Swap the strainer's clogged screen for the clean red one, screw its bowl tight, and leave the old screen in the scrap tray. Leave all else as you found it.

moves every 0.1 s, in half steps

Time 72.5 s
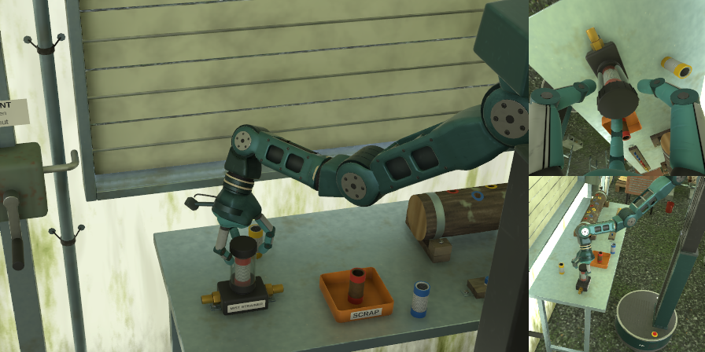C532 R497775618510598518552480583065t500459652i535520652m464521652e552708582

R502500498502378498500
R504500500500380498500
R504500500500380500500
R502498502500380500500
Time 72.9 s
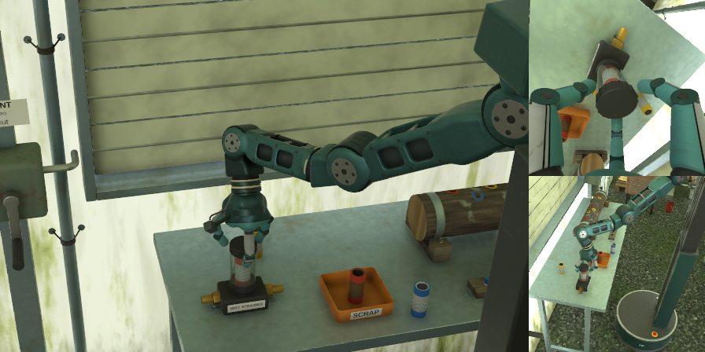C532 R497775618494598520472479594065t500459652i535520652m464521652e548702584

R502498500500380500500
R502500500500380500500
R502500502500380500500
R502498502500378498500
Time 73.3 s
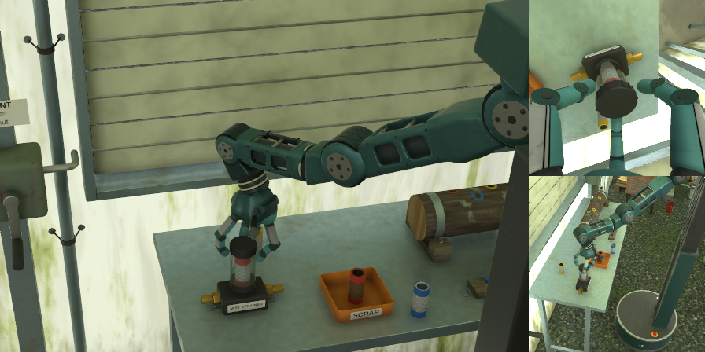C532 R497775619481598511416478550065t500459652i535520652m464521652e545699584

R500500502500378498500
R500502502500380500500
R500500504500380500500
R500500502502380500500
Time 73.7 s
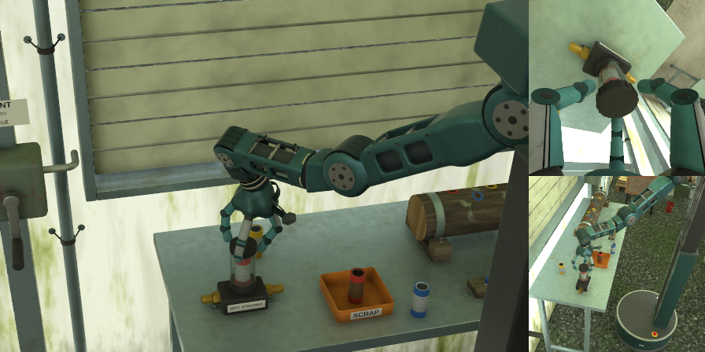C532 R497775619481598491411479460065t500459652i535520652m464521652e546702581

R498498502502378500500
R498500500500380500500
R498500500500380500500
R498500500502380500500
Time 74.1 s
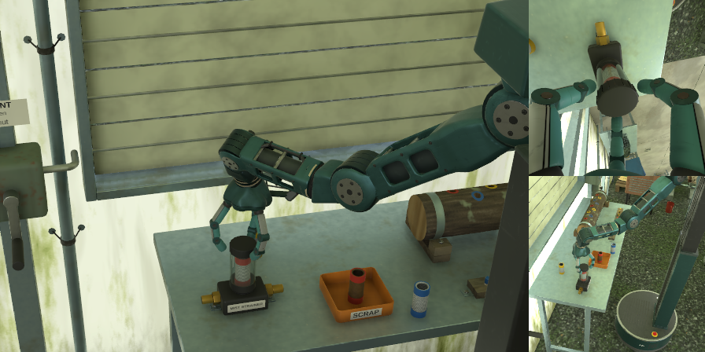C532 R497775619491598480461479410065t500459652i535520652m464521652e549708578

R498502500502380500500
R498500500500380500500
R498500500500382500500
R498500500502398500500
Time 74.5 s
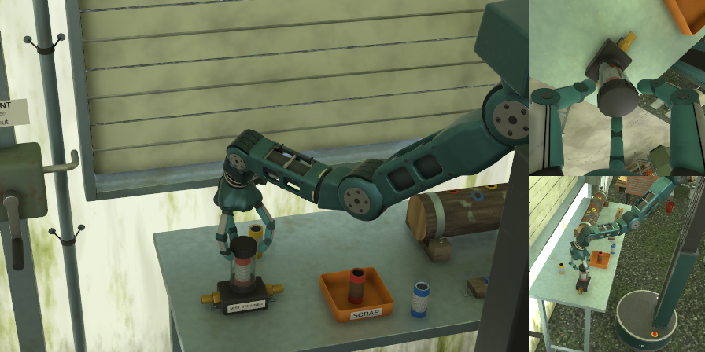C532 R497775619511598482549479416065t500459652i535520652m464521652e553712577

R500500500502420500500
R500500500500454500500
hold
hold
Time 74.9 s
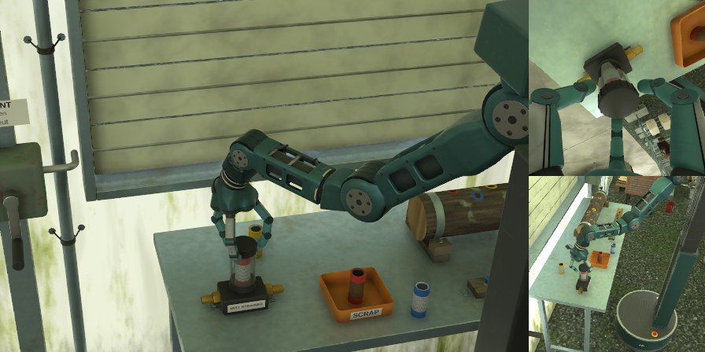C532 R496775619515598486571479433065t500459652i535520652m464521652e554712577

R500500500500500500500
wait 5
R502498498
hold
hold
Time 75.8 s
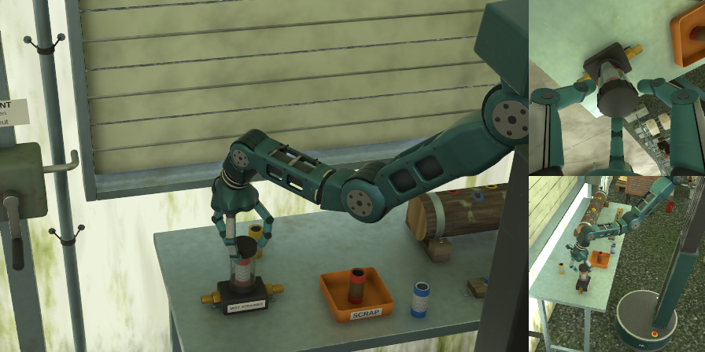C532 R497775619515598486571479433065t500459652i535520652m464521652e554713576

hold
R500500502t500502500i498499500m502499500
Rt500504500i496498500m504498500
hold
Rt500504500i496498500m504498500
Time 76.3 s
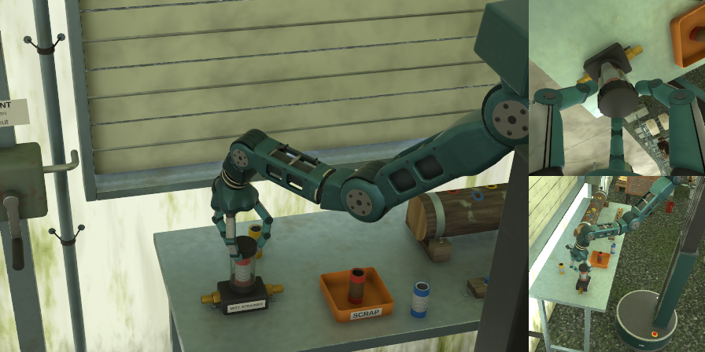C532 R497775619515598486571479433058t500462652i532519652m468519652e554712577

Rt500504500i496498500m504498500
Rm504498500
Rt500504500i501500500m504498500
R500502500500504500500t500506498i491495497m509495497
R502502500500524500500t500523491i470483485m530483485
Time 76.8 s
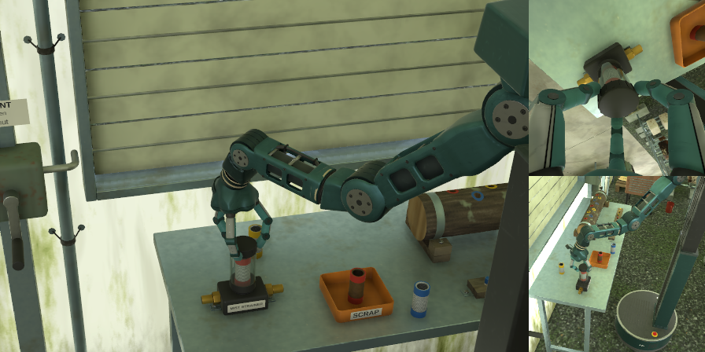C532 R497775619515598486569479431051t500466652i530518652m471517652e554712577

R502500500500550500500t500537481i454474468m544474468
R504500500498582500500t500540477i452472462m548473461
R504500500498606500500
R506500499500618500500
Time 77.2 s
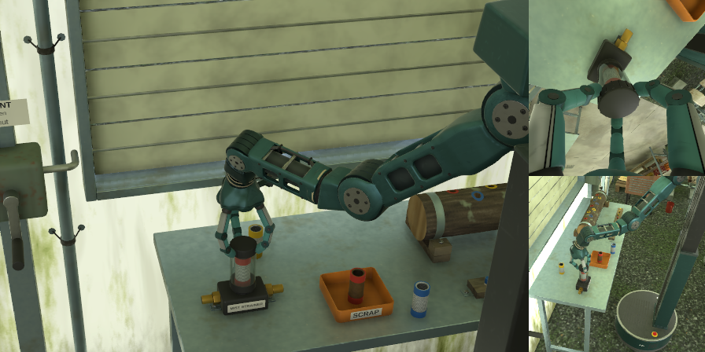C532 R497775619503598480518479404048t500468651i529517651m473516652e553712576

R506500499500622500500
R504500496498622500500
R504500496498622500500
R503500494498622500500
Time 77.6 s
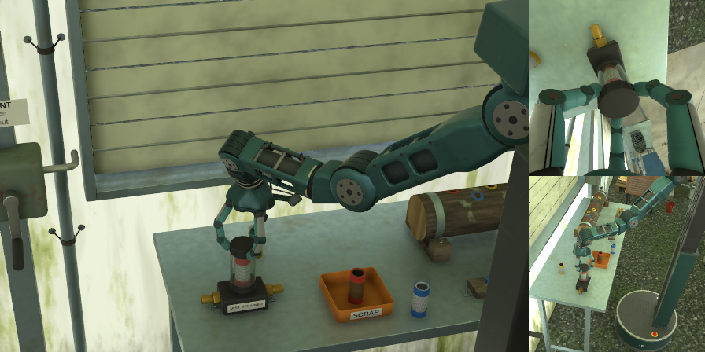C532 R497775619487598485439480423048t500469650i529517651m473516652e549708578

R503500494498622500500
R501500494498620500500
R499500494498620502500
R499500494498622502500
